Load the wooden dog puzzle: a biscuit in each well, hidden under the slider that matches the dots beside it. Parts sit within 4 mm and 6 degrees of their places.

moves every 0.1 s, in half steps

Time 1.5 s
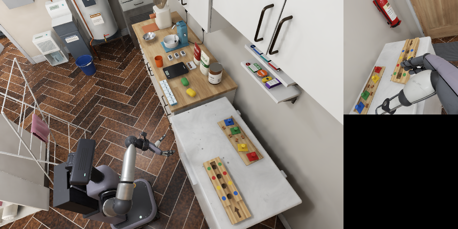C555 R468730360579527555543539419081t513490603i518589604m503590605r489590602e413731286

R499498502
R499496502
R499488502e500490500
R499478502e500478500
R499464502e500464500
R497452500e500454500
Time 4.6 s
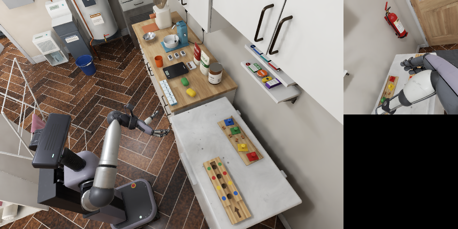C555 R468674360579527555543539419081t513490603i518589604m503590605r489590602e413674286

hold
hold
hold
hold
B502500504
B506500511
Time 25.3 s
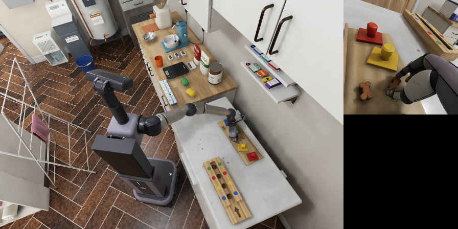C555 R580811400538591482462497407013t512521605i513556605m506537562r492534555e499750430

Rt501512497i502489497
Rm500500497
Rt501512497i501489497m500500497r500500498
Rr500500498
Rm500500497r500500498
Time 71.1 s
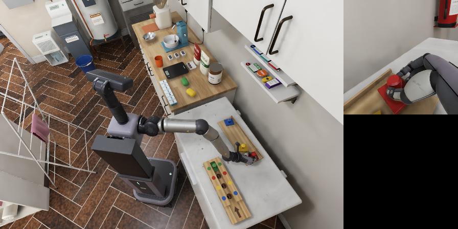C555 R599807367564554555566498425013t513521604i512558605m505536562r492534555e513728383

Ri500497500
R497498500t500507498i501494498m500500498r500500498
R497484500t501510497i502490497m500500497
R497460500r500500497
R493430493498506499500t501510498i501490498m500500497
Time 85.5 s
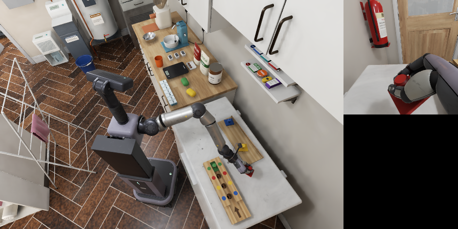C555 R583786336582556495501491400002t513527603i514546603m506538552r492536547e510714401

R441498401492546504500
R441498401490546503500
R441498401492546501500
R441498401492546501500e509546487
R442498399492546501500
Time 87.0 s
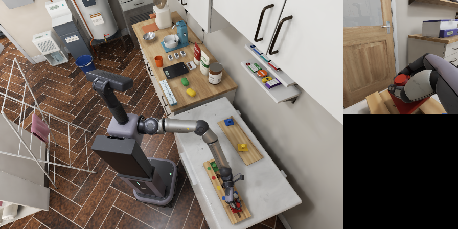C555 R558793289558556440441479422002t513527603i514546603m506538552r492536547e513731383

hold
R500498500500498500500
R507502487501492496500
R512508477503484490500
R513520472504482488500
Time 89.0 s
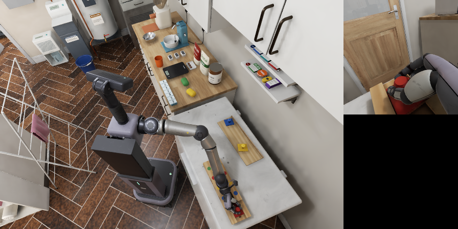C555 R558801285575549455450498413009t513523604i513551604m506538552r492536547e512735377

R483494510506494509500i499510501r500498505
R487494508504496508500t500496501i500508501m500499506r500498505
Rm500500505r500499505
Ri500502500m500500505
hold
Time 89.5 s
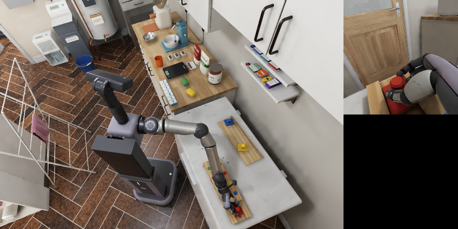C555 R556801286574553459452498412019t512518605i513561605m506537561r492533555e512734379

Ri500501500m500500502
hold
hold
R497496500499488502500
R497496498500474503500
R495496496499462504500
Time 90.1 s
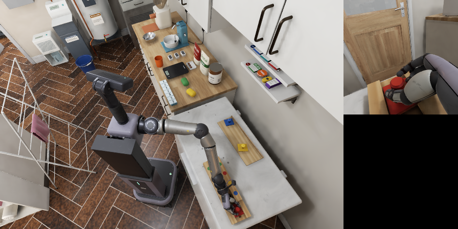C555 R557800286576554464459497409019t512518605i513561605m506537562r492533555e512734379

R495498496501456506500
R494500505503452507500
R490500517503450507500
R482500539504450508500
R474498560501450508500
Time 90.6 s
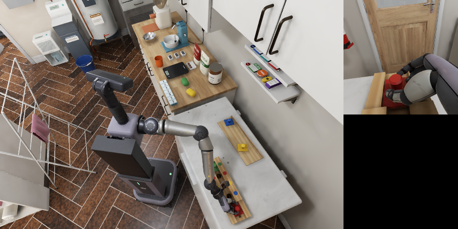C555 R555801290581558492492497400019t512518605i513561605m506537562r492533555e512734376

R468498583501450508500
R462496601500450507500
R458498613501456506500
R456498619500470503500
R455498621502484501500
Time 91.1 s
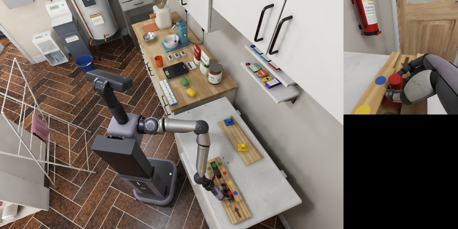C555 R547801311578561516522498402019t512518605i513562605m506537562r492533555e513731383

R456498623e502456563
R458498617
R460498607
R467498587
R473498565
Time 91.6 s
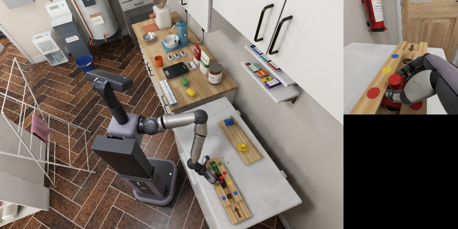C555 R539801333577561517523498403019t512518605i513562605m506537562r492533555e513722395

R484500543
hold
hold
R498498503
hold
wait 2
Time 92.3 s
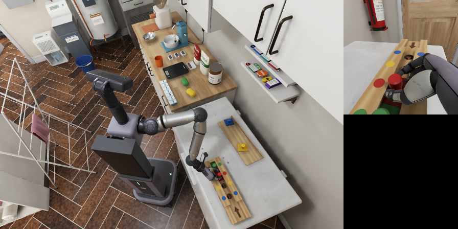C555 R538801337577561517523498403019t512518605i513562605m506537562r492533555e512721397

R499474502t500498500i500502500
R505450506500498500500
R524436525500490500500
R547438544501478498500
R567454561501466498500
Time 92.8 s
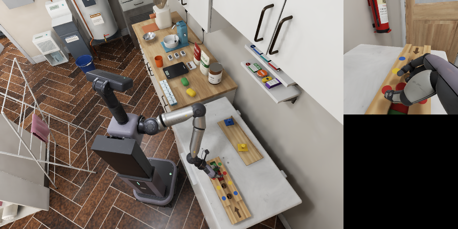C555 R541793340576561521528499404022t512516605i513564605m506537562r492533555e510716404

R575470566501458498500
R579486569502454497500
R577494568502454497500
R579496569502452497500
R579498569502452497500
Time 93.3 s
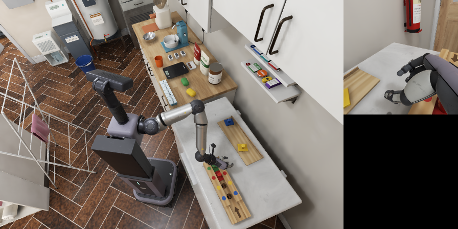C555 R557789355567560544556499417022t512516605i513564605m506537562r492533555e509714407

R579498569502452497500
R579500569502452497500
R579502569502452497500
R579504569502452497500
R577512568502454497500
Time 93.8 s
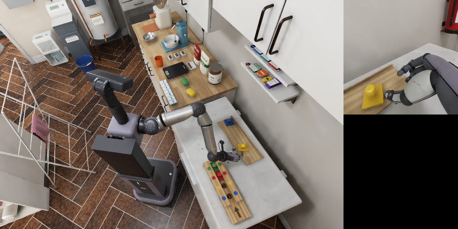C555 R571789368551558564579499438022t512516605i513564605m506537562r492533555e511717404

R575520564502458497500
R559530552501468498500
R540534536500480497500
R520526520
hold
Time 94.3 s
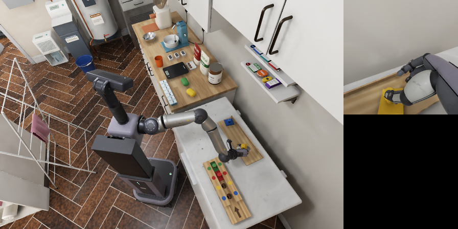C555 R584795380534556575592498460022t512516605i513564605m506537562r492533555e513723397

hold
hold
R502512511503500500500
R505526521
R507540527506500499500
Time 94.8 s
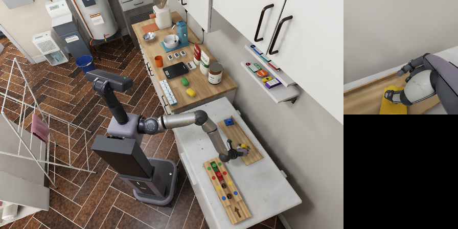C555 R585798381534555576592498460022t512516605i513564605m506537562r492533555e513724395

R509546526506500499500
R506544522
R504540515t501506500i500496500
R501526508
R499514504t500506500i500496500
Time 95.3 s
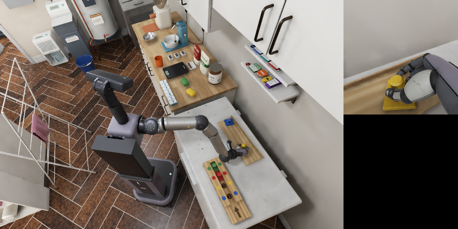C555 R587806385534553577592499460017t513520605i513561605m506537562r492533555e513729390

Rt500506500i500496500
Ri500496500
Rt500505500i500496500
Rt500503499i500498500
Rt500507497i501493498m500500499r500501499
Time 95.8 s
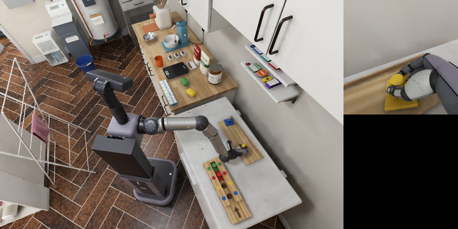C555 R587807385534553577592499460010t513525605i513558606m506537562r492533555e513729389

Rt500510496i501490497m500500497r500500497
hold
Ri501493498m500500497r500500498
Rt500507498m500500497r500500498
Rr500500498
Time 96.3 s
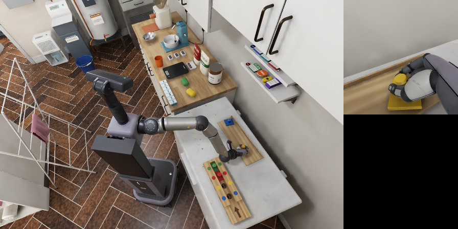C555 R587807385534553577592499460004t513529603i514553604m506537556r492534551e513729389

R499486502m500500498r500500498
R499464502t500507498i500495499m500500498r500500498
R495436494500504500500m500500498r500500498
R488408479500508500500i500495499m500500498r500501498
R479402453500516500500t501508498
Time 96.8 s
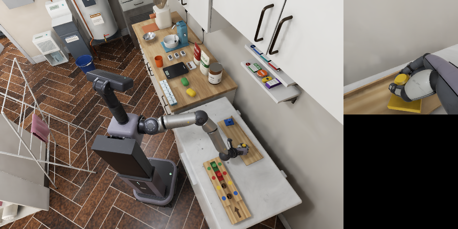C555 R586797383536554576591499458002t513530603i513550604m506538553r492534548e513725395

R470412425498524499500t500506498
R462436399497530500500t500507498i501496499r500501499
R456460382499534502500
R454480376498536503500t500508498i501495499
R452492375498536503500r499501499
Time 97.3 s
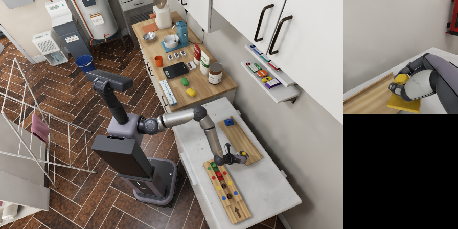C555 R579787361551555566579499439001t514530603i514550604m506538553r492536547e512720400

R452498375496536502500t500506498i500497499
R454498376496536502500t500505499i500498500
R455498374496536502500
R455498374498536503500i500498499r500500501
R454498376498536503500t500506499i501495499
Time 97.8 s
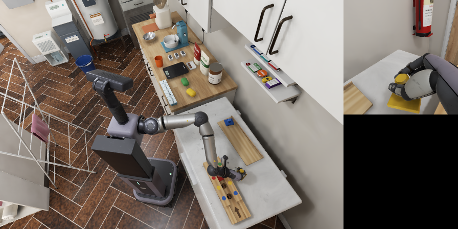C555 R570787334565558550561499421002t514530604i513551604m506538553r491536547e513724392

R454498376498536503500
R454498376496536502500
R454500376496536502500
R456506380496534502500t500507498i500496498
R458514386497530500500
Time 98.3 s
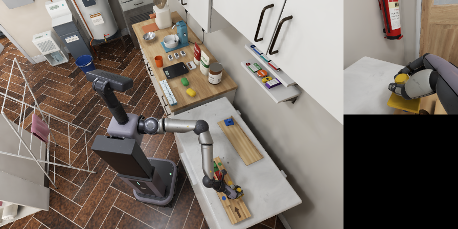C555 R562787310573560533542499409001t513530604i514550605m506538553r491536547e513730382

R466522404497524500500
R473532431
R484530461499508502500
R492520484
hold
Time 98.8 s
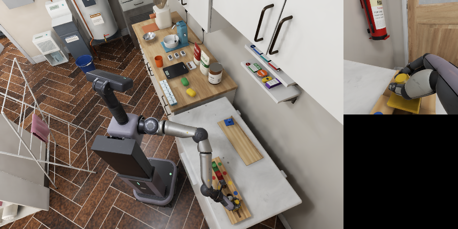C555 R558793296576560524532498405001t514530604i514551604m506538552r491536547e511735373

R499500502
hold
hold
R503498490501500498500
R505500476502498497500
R507502463
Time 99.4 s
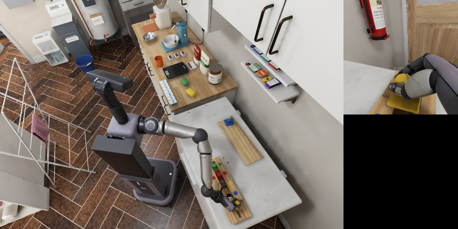C555 R558793295576560524531498405001t514530604i514551604m506538552r491536547e510736371

R509506457504496495500
R507514466
R505520479
R503524492
R502520501
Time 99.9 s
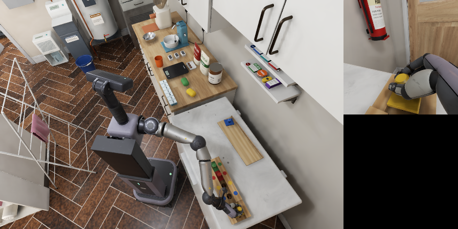C555 R560797288577558527533500406001t514530604i514551604m506538552r491536547e507740363

R505514504
R506508505500500497500
R500506503503500490500
R493508500508500479500
R488508499509500474500
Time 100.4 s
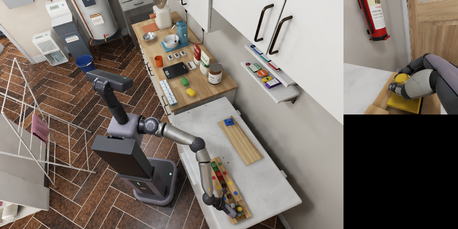C555 R561799288580554528533499406001t514530604i514551604m506538552r491536547e506742361

R488508499509500474500t500505498i500497499
R488504499t500502500i500499500
R491500499502500494500t500499500i500501500
R490498497498502503500t500498500i500502500
R486500495496502509500t500497500i500503500
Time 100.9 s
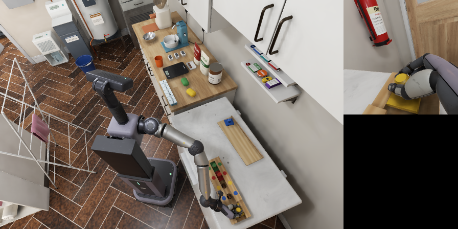C555 R559800287585544530533499406003t514529605i513552604m506538553r491536547e504744359

R485500494493504513500t500496500i500504500
R485498494493502513500t500488500i500510501m500499504r500499503
R488498496495502511500t499488500i499509501m500498506r500499504
R490498497497502508500t499492500m500499506r500499504
Rt499498500i499501500m499500505r500499504
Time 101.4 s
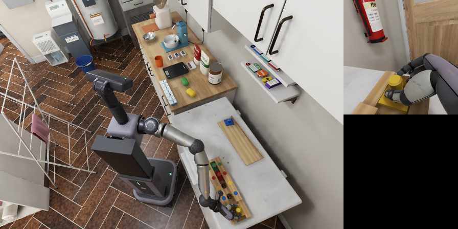C555 R556801285581552526531498405021t513516605i513563605m506536558r491535551e505743360

Ri500498500m499501504r501499504
Rt500501500i500498500
Rt500501500
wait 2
R494498515499500502500
R489498529498500503500
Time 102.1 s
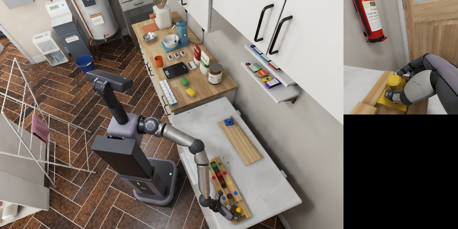C555 R556801285581553526531499405020t513517605i513562605m505537562r492534555e505743360

R481498550496500505500
R474496567
R468496585499500504500
R463498599499500504500
R462498608498498506500
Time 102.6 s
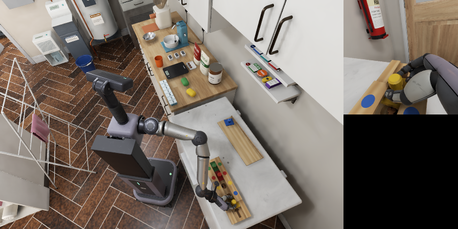C555 R552801297580555525531498405020t513517605i513562605m505537562r492534555e510737371

R462498608
R463498599498498506500
R468498585e507460549
R475498566499500504500
R482498549499500504500
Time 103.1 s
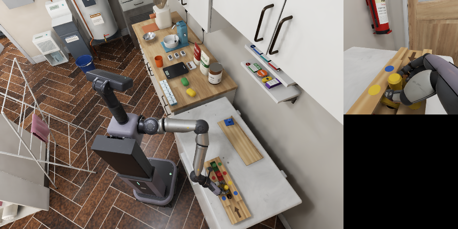C555 R544801318577559524531498405020t513517605i513562605m505537562r492534555e513729383

R489498529
hold
hold
hold
hold
R499474502t500498500i500502500
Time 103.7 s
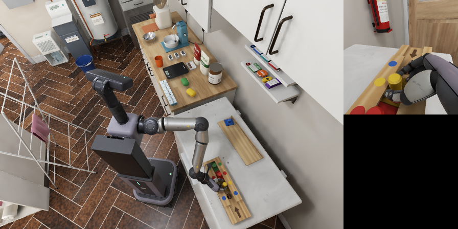C555 R543801322576560524531498405020t513517605i513562605m505537562r492534555e513727386

R500450510
R508434540498494499500
R518436574498488499500e493448569
R526454607500478500500e488446568
R532470624501470498500
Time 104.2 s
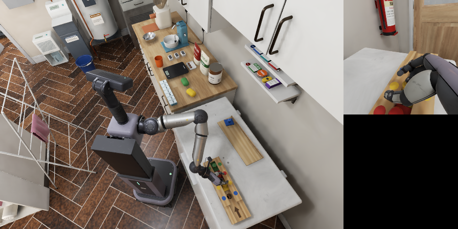C555 R545792329575560527535498406022t513515605i513564605m505537562r492534555e512720396

R533486629501464498500
R535494633501462498500
R535498633503460500500
R535498633503460500500
R535498633503460500500
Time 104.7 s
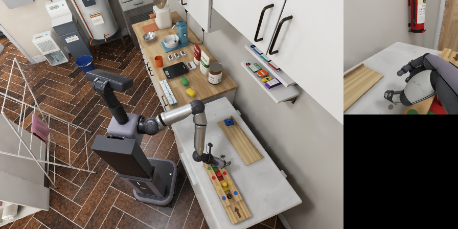C555 R552789359565559547560499420022t513515605i513564605m505537562r492534555e509712407

R535500633501460498500
R536500634501460498500
R536500634501460498500
R536498634501458498500
R534498635501460498500
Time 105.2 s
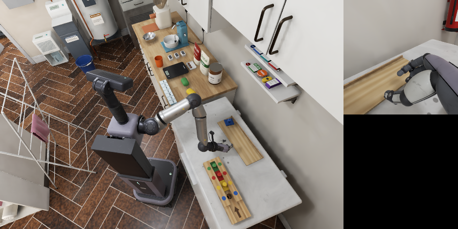C555 R559789384552558563578499437022t513515605i513564605m505537562r492534555e505708414

R534498635503460500500
R536498634503460500500
R536500634503460500500
R538504633501460498500
R534512628501464498500
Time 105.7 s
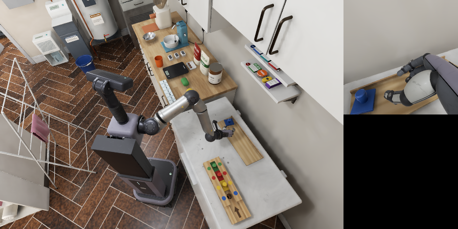C555 R566789412532557576593499462022t513515605i513564605m505537562r492534555e503706419

R529522617501472498500e502524514
R522530590501482498500e507532510
R514536559500490500500e508532506
R506526529
hold
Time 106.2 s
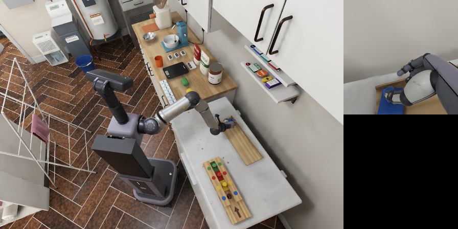C555 R572796433519556580598498478022t513515605i513564605m505537562r492534555e504712421

hold
R497500500
hold
hold
R501512508504500498500
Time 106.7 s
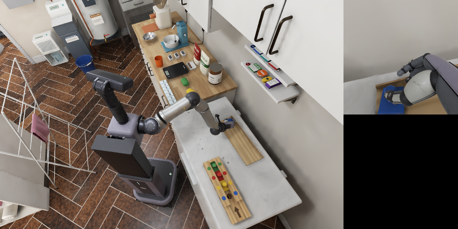C555 R572796433519556580598499478022t513515605i513564605m505537562r492534555e504712420

R504526518507500497500
R506540526510500497500
R507546527510500497500
R505546523
R503540517t500505500i500495500
